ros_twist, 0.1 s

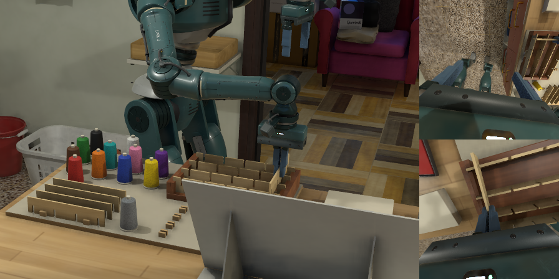R 522 -376 90, -1 0 -100, -98 -21 0, 3. L 410 -75 323, 0 0 -100, 0 -100 0, 110. Base. Camera 1154 -1819 772, -47 81 -36, 86 51 3

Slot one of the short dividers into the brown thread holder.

right_twist: {linear: {x: 0.002, y: 0.003, z: -0.053}, angular: {x: 0.00, y: 0.00, z: 0.00}}
right_gripper: {position: 0.000}
left_twist: {linear: {x: 0.000, y: 0.000, z: 0.000}, angular: {x: 0.00, y: 0.00, z: 0.00}}
left_gripper: {position: 0.110}
cmd_vel: {linear: {x: 0.000, y: 0.000}, angular: {z: 0.00}}
